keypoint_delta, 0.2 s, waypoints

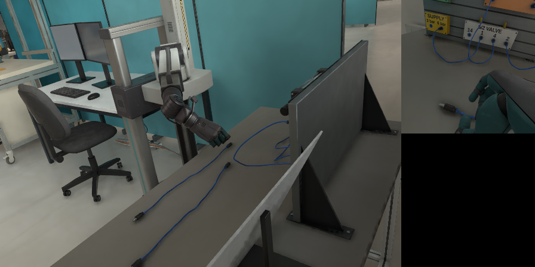R -6 555 1112, 31 88 35, 76 -1 -65, 10, tips 17 27 104, 18 69 105, 6 36 87, -9 31 78, -18 32 70. Base. Camera 592, -6 42 91, 99 15 0

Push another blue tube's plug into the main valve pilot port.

R530535521497500501503500495t500499500i500500500m500500500r500500500l501500500 B500500500
